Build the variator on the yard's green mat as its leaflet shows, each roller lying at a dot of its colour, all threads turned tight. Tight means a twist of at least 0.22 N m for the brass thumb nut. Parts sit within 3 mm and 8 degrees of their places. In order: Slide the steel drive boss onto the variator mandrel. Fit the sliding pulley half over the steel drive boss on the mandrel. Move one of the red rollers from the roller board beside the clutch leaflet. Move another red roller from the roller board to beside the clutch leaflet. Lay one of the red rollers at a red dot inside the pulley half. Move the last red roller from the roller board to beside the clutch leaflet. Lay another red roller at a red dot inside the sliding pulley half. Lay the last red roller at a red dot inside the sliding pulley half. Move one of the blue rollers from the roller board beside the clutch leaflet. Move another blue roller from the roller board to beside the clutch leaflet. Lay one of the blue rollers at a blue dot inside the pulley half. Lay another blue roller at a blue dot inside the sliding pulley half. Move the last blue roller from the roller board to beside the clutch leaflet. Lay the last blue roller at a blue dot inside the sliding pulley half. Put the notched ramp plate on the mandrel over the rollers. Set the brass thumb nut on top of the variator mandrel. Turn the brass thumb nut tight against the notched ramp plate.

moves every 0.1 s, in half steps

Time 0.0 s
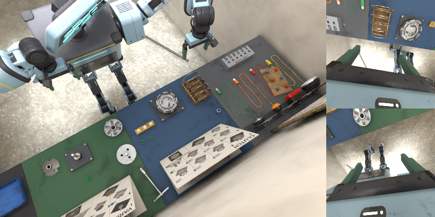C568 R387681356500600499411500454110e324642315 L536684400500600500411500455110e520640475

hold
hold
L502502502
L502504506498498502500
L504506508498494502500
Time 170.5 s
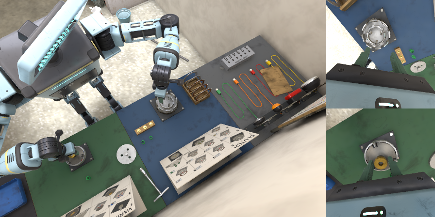C568 R379741286500600500593500537047e306698264 L497719358500600500479500402058e506676433

hold
hold
R500488502
R500466502
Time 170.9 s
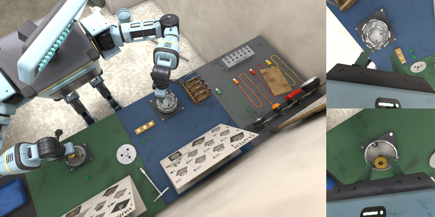C568 R379739286500600500593500537048e306698264 L497719358500600500479500402058e506676433

R502442496500500500503e508468492
R504422490e510456490
R506414482500500500516e506438490
R508418470e508430494
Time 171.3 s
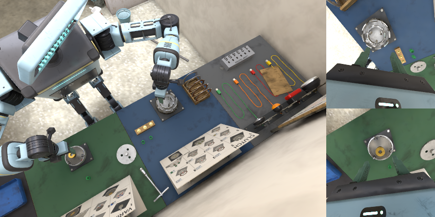C568 R380722283500600500593500537067e308688262 L497719358500600500479500402058e506676433

R510432464500500500505e502446496
R508456470e502464498
R504476482e502476500
R502490492
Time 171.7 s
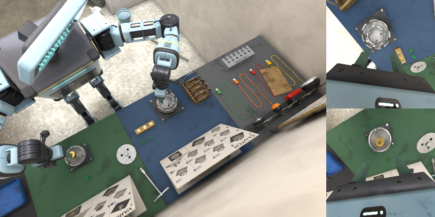C568 R381713277500600500593500537070e309679262 L497718358500600500479500402058e506676433

R502498498
hold
hold
hold
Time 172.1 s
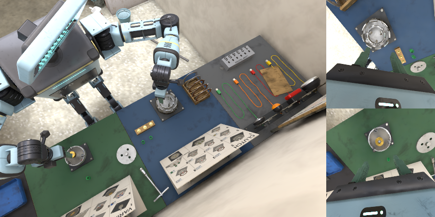C568 R381714277500600500593500537070e309678262 L497719358500600500479500402058e506675433

hold
hold
hold
hold
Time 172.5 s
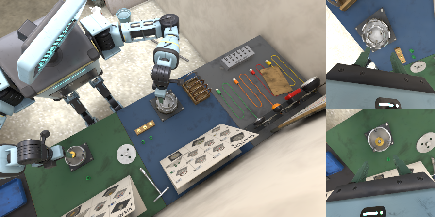C568 R381714277500600500593500537070e309678262 L497719358500600500479500402058e506675433

done
